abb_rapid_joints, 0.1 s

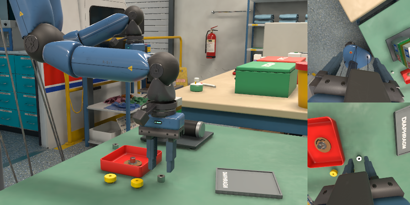R joints 26 11 76 0 -88 -91, 461 -401 42, 0 0 -100, 91 -42 0, 34. L joints -8 -1 116 0 -113 26, 415 169 178, 3 0 -100, 31 -95 1, 94. Torso joints 801. Base. Camera 386 -1166 347, 7 98 -20, 100 -7 0
T_ROB_R: MoveAbsJ [26.0,11.5,76.0,0.0,-87.6,-91.2], vmax, fine, tool0;
T_ROB_R: g_MoveTo 33.8;
T_ROB_L: MoveAbsJ [-7.9,-1.4,116.3,-0.1,-113.4,25.8], vmax, fine, tool0;
T_ROB_L: g_MoveTo 94.0;
Set_torso [800.9];
Set_base [0.0,0.0,0.0];

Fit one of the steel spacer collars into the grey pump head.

T_ROB_R: MoveAbsJ [25.9,11.5,75.2,-0.2,-86.5,-91.1], vmax, fine, tool0;
